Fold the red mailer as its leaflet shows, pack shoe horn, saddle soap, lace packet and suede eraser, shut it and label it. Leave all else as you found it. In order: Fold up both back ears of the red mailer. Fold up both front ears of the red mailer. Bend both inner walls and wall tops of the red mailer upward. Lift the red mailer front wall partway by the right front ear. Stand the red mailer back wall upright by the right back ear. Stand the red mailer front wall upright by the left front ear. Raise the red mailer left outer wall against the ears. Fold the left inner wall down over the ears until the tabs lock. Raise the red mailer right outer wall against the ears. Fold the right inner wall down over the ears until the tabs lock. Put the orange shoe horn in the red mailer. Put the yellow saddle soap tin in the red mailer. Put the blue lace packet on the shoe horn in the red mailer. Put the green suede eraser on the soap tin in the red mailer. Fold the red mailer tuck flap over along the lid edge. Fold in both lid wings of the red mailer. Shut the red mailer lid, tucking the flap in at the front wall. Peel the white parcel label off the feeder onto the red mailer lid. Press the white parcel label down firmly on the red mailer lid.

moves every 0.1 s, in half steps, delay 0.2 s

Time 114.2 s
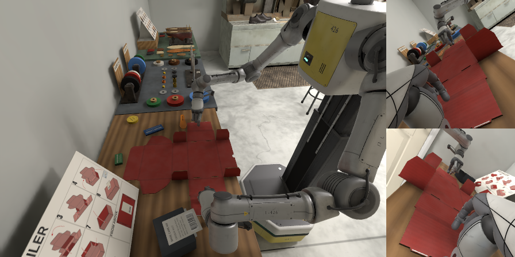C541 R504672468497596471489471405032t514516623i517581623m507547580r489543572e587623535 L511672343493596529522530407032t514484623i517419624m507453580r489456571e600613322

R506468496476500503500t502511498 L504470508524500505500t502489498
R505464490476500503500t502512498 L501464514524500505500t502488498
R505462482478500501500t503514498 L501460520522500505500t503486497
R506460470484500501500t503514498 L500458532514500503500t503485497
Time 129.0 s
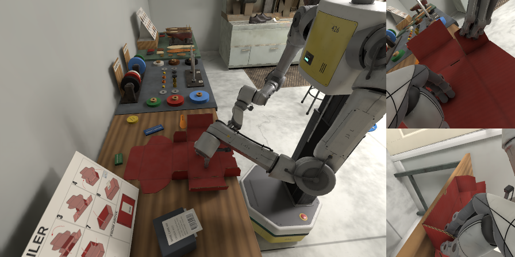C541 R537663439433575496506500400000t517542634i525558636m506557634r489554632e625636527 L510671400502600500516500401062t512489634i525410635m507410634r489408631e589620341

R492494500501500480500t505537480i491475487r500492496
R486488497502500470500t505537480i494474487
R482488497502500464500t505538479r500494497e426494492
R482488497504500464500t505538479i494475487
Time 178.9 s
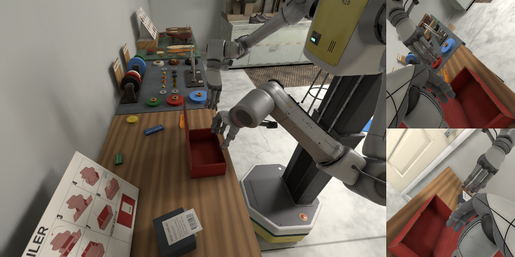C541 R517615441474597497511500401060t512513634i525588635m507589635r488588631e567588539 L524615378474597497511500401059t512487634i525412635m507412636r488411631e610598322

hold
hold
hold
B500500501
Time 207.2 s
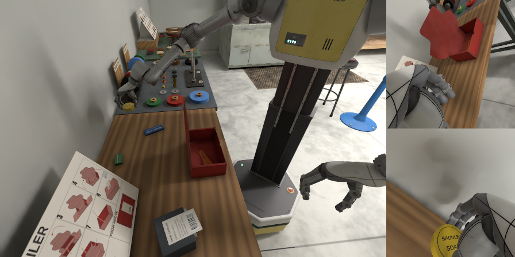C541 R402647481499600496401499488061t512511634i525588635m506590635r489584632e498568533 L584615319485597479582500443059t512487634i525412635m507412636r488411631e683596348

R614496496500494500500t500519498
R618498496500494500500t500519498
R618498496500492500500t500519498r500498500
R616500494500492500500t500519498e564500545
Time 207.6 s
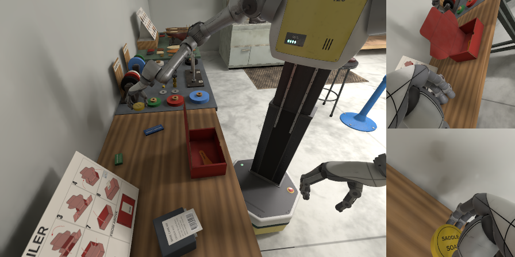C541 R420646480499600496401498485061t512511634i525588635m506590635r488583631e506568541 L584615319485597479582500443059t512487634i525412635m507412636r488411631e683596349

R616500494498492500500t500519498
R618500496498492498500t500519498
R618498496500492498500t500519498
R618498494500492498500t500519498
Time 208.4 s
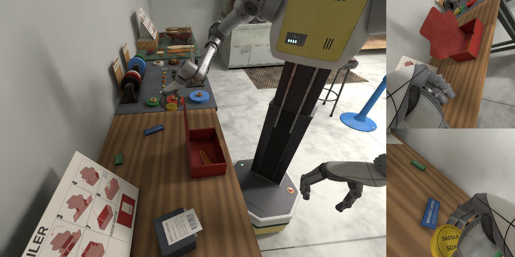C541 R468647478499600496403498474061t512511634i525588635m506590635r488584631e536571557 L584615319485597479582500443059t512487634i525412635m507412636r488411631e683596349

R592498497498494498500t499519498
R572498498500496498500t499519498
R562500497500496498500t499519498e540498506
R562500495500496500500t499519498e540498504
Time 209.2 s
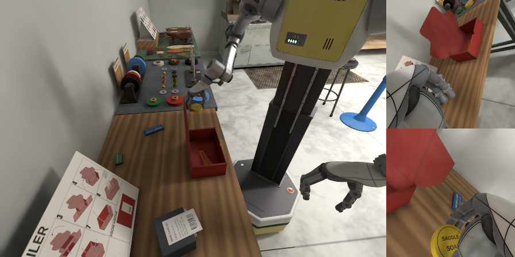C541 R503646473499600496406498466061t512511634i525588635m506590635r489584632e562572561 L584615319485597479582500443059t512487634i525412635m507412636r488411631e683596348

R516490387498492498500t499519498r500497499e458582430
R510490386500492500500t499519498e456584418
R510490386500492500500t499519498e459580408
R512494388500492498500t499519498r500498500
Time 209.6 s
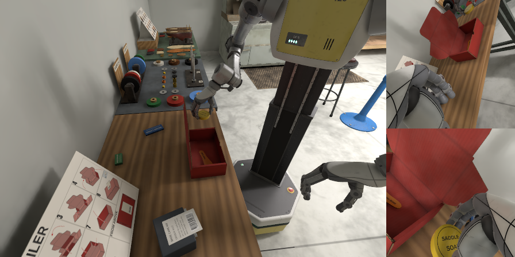C541 R510645452499600496408498461061t512511634i525587635m507590635r489583631e560586550 L584615319485597479583500443059t512487634i525412635m507412636r488411631e683596348

R511512398498492498500t499519498
R510536416498494500500t499519498
R506566452t499519498e498528454
R503588484t499519498e505512480
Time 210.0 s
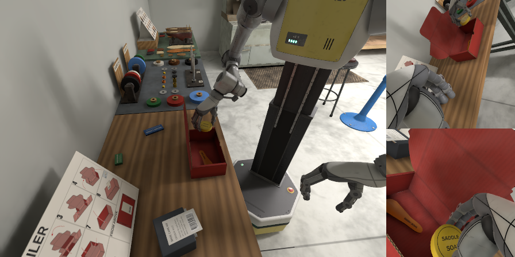C541 R512646429500600496410498456061t512511634i525587635m507590635r489584631e553602531 L584615319485597479582500443059t512487634i525412635m507412636r488411631e683596349

R502590502t499519498
R502580504t499519498
R500558504t499519498
R500536504t498519498
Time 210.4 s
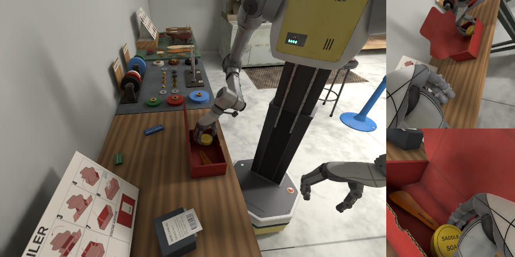C541 R512663425500600496411498455061t512511634i525587635m507590635r489584631e554606524 L584615319485597479582500443059t512487634i525412635m507412636r488411631e683596348

R502516502500500500500t498519498
R502506502t498519498
Rt498519498
Rt498519498
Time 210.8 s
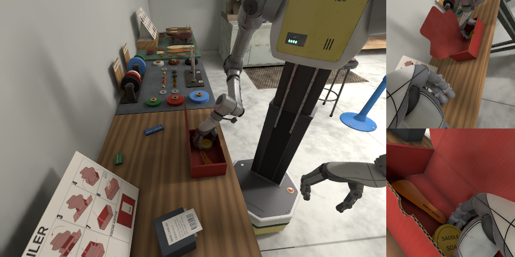C541 R512671425500600496411498455061t512511634i525587635m507590635r489584631e556607523 L584615319485597479582500443059t512487634i525412635m507412636r488411631e683596348

Rt498519498
Rt498519498
R500498504t498519498
R498500504t498519498
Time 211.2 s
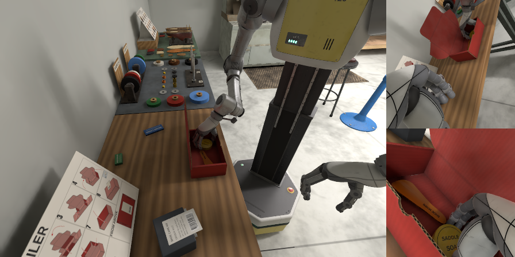C541 R512671425500600496411498455061t512511634i525587635m507590635r489584631e556607523 L584615319485597479582500443059t512487634i525412635m507412636r488411631e683596348

Rt498519498
Rt498519498
Rt498519498
Rt498519498
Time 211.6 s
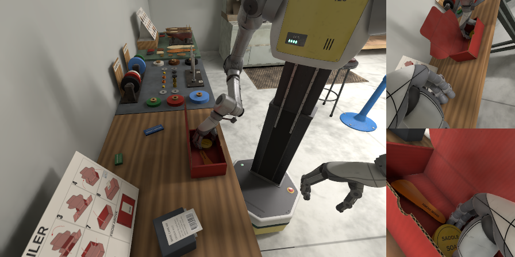C541 R512671425500600496411498455061t512511634i525587635m507590635r489583631e556607523 L584615319485597479582500443059t512487634i525412635m507412636r488411631e683596348

Rt499510500i500495500m500497500r500499500
R500498502t500501500i500500501m500499500r500499500
Rt500499500i500501500m500501500r500501500
hold
Rt500499500i500501500m500501500r500502500
Ri500501500m500501500r500502500
Rt499496500i500505500m500505500r500505500
Ri500506500m500505500r500509500
Rt500498500m500503500r500509500
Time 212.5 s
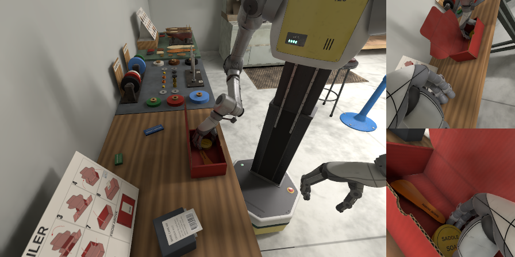C541 R512671425500600496411498455066t512508634i525590636m507592635r488586631e556607523 L584615319485597479582500443059t512487634i525412635m507412636r488411631e683596348

Rr500506500
hold
R502498502
R502494502
R502492502
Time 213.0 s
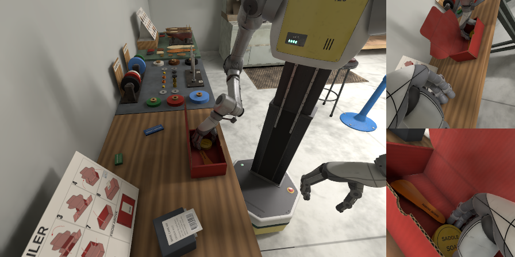C541 R512671425500600496411498455074t511506634i525595636m507596635r488596631e556607523 L584615319485597479582500443059t512487634i525412635m507412636r488411631e683596348

R502480502
R502462502e490496505
R504440502e488494507
R506418502e490494507
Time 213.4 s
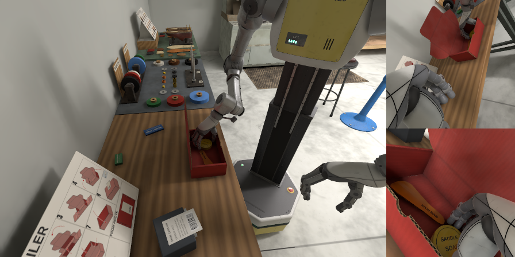C541 R512669425500600496411498455074t511506634i525595636m507596635r488596631e556607524 L584615319485597479582500443059t512487634i525412635m507412636r488411631e683596348

R507410510500496500500e487488517
R507414528500490500500e478476535
R501436554500480500500
R494470580500470500500
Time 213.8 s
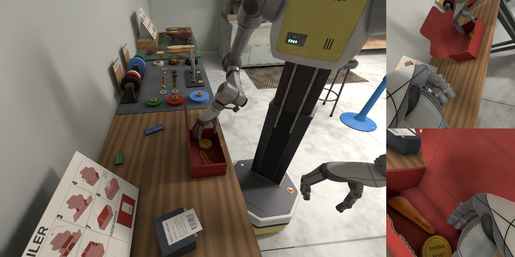C541 R513653426500600496411498454074t511506634i525595636m507596635r488596631e554605526 L584615319485597479582500443059t512487634i525412635m507412636r488411631e683596349

R489494598500464500500
R487504601500462500500
R489504600500462500500
R489504598500464500500
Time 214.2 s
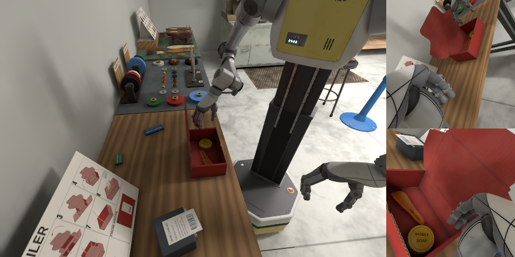C541 R513645441501600496422498438074t511506634i525595636m507596635r488596631e547589545 L584615319485597479582500443059t512487634i525412635m507412636r488411631e683596349

R489504596500464500500
R485504591500464500500
R474504579500464500500
R459502560500464500500
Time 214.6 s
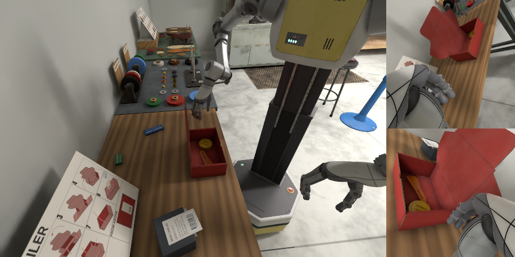C541 R510646461502600497441498419074t511506634i525595636m507596635r488596631e540563563 L584615319485597479582500443059t512487634i525412635m507412636r488411631e683596348

R440500537500462500500
R425500514500462500500
R412498498500464500500
R406498491500464498500
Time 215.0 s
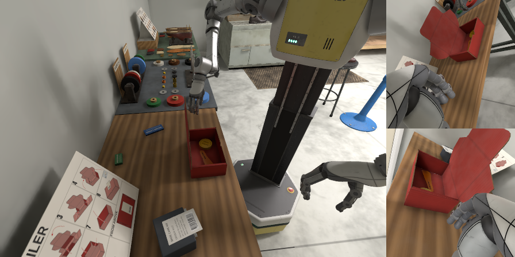C541 R502647474502600497465498406074t511506634i525595636m507596635r488596631e527544565 L584615319485597479582500443059t512487634i525412635m507412636r488411631e683596348

R404496491500464500500
R404496491500464500500
R407496487500464500500e414476422
R407494481500464500500e426494422
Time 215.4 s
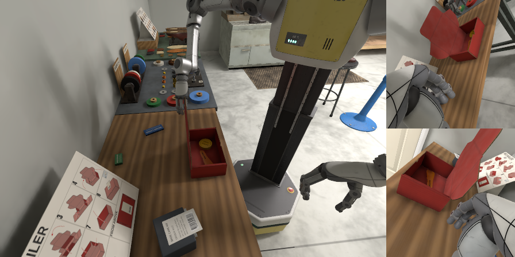C541 R482647473503600497492498400074t511506634i525595636m507596635r488596631e503534553 L584615319485597479582500443059t512487634i525412635m507412636r488411631e683596348

R409494475502462500500e442514429
R412496467502462500500e450532429
R416500460500464500500e454546426
R416500456500464500500
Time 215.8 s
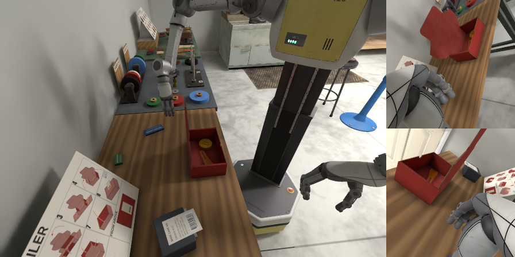C541 R462646470504600498519498402074t511506634i525595636m507596635r488596631e488532538 L584614319485597478583500443059t512487634i525412635m507412636r488411631e683596348

R428514458500468500500
R446540469502476502500
R469560480502484502500
R488570491
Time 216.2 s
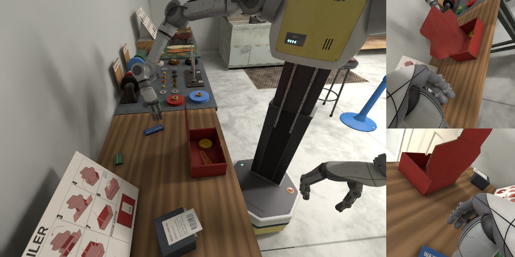C541 R444648462505600499543497410074t511506634i525595636m507596635r488596631e479543522 L584615319485597478582500443059t512487634i525412635m507412636r488411631e683596349

R500556498
R504528500
hold
hold
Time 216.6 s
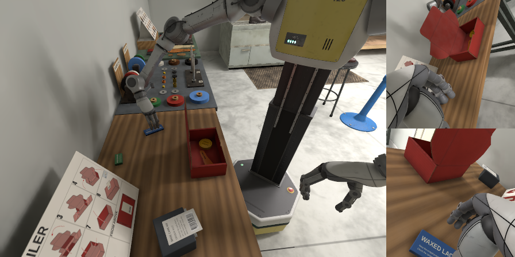C541 R440661459505600500550498413074t511506634i525595636m507596635r488596631e479557511 L584615319485597479582500443059t512487634i525412635m507412636r488411631e683596349

hold
hold
hold
R504496500
hold
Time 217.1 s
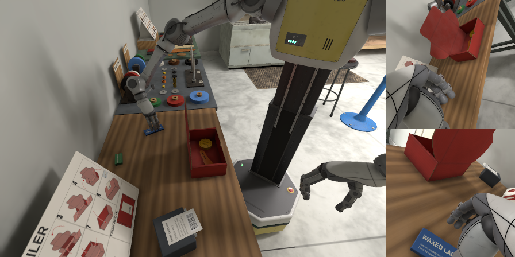C541 R440662459504600500550498413074t511506634i525595636m507596635r488596631e479558511 L584615319485597479583500443059t512487634i525412635m507412636r488411631e683596349

hold
hold
R502522502t501503500i500498500m500496500r500497500
R500546502t501505500i500497500m500495500r500495500
R502548500500498500500i500496500m500495500
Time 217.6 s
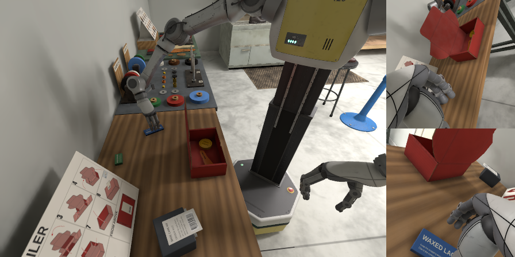C541 R440662459504600500549498413074t511506634i525595636m507596635r488596631e479558511 L584615319485597479582500443059t512487634i525412635m507412636r488411631e683596349

R500534500t501504500i500496500r500497500
R502518500t500503500i499499500
Rt501513499i499494499m500496499
Rt500501500i500500499m500499500
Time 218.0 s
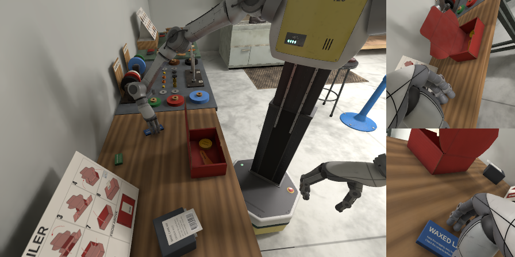C541 R440671459504600500550498414064t512511634i525591636m507590635r489591631e481567505 L584615319485597479582500443059t512487634i525412635m507412636r488411631e683596349

Rt500506500i500497500m500498500
Rt500501500r500498500
Rt501504500i500495500m500495500r500495500
R504500500498500500500i500495500r500495500
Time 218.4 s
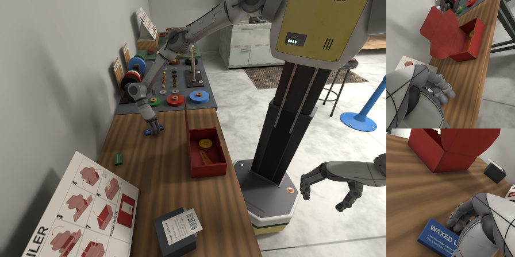C541 R439671459504600501550499413056t513516634i525588635m507588635r489590631e481567505 L584615319485597479582500443059t512487634i525412635m507412636r488411631e683596349

Ri500495500m500495500r500495500
Rt501504500i500495500m500495500r500495500
Ri500495500m500495500r500495500
Rt501504500i500495500m500496500r500495500
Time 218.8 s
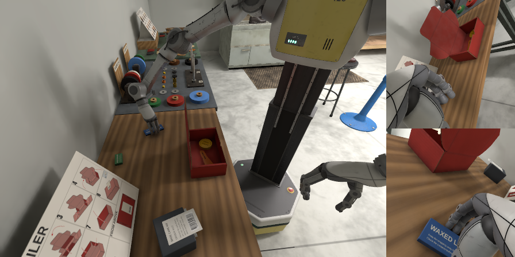C541 R439671459504600500550499413050t513516634i525582635m506583635r489584632e481567505 L584615319485597479582500443059t512487634i525412635m507412636r488411631e683596349

Rt501505500i500495500m500496500r500495500
Ri500495500m500496500r500495500
Ri500495500m500496500r500495500
Rt500501500i500501500m500495500r500494500
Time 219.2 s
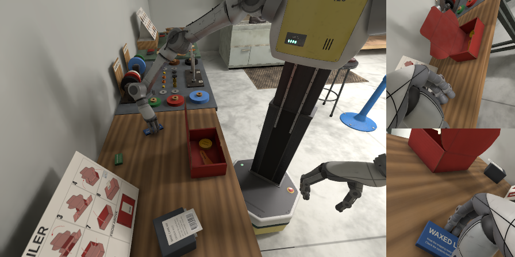C541 R439671459503600501550499413044t513517634i525576635m506577635r489578632e481567505 L584615319485597479582500443059t512487634i525412635m507412636r488411631e683596349

Rt500505500i500499500m500501500r500499500
Rt501510499i500496499m500500499r500498499
Rt501516498i500493498m500499499r500497499
R504498500t501516498m500497499r500498499
R504488498t501516498i499493499m500496500
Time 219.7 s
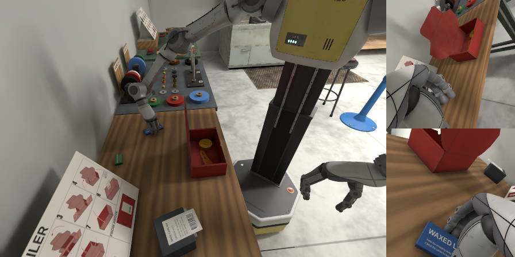C541 R440671459504600500550499413042t513516634i525574636m506575635r489575632e481567505 L584615319485597479582500443059t512487634i525412635m507412636r488411631e683596349

R502470500t501515498i499493499
R502436500t501514498m500496499
R504408502t501514498i499492498
R504394502t501514498
